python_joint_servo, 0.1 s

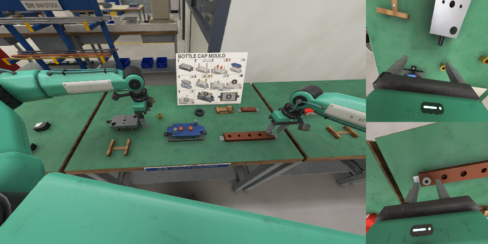R joints 98 62 -109 104 -90 78 -151, 563 -369 56, 1 -1 -100, -22 98 -1, 46. L joints 98 57 -102 118 91 -83 -16, 504 263 99, 0 0 -100, 97 23 0, 103. Torso joints 613. Camera 131 13 549, 63 11 -77, 17 -98 0
right.servo_j([1.707, 1.079, -1.895, 1.820, -1.569, 1.355, -2.632])
right.gripper.move(0.046)
left.servo_j([1.715, 0.992, -1.785, 2.064, 1.595, -1.452, -0.281])
left.gripper.move(0.103)
torso.move(0.613)

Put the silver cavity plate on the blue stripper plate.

right.servo_j([1.705, 1.078, -1.896, 1.819, -1.571, 1.353, -2.632])
left.servo_j([1.704, 1.107, -1.795, 2.043, 1.575, -1.452, -0.413])
left.gripper.move(0.106)
torso.move(0.614)
